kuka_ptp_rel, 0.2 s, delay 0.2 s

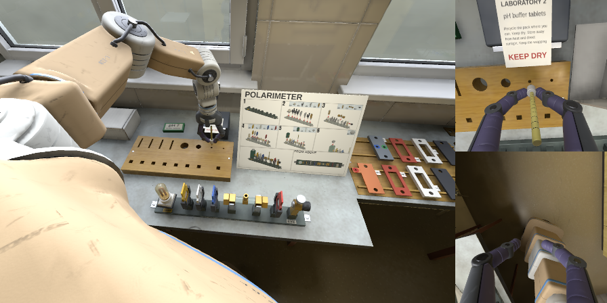R joints 117 55 -120 136 -75 5 -32, 277 -329 212, -1 0 -100, -95 -32 1, 35, tips 0 -26 146, 0 25 147. L joints 90 45 -123 69 -58 11 -118, 429 449 81, 1 0 -100, 57 -82 0, 10, tips 0 14 146, 0 -12 146. Torso joints 585. Base. Head 41 50. Camera 75 51 650, 48 42 -77, 66 -75 0

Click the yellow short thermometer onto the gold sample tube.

R: PTP_REL {A1 -0.01, A2 -0.03, A3 0.00, A4 -0.05, A5 0.01, A6 0.02, A7 -0.03}
R: GRIP(34.8)
L: PTP_REL {A1 2.52, A2 0.49, A3 2.35, A4 11.55, A5 -3.41, A6 -3.52, A7 5.90}
L: GRIP(0.0)
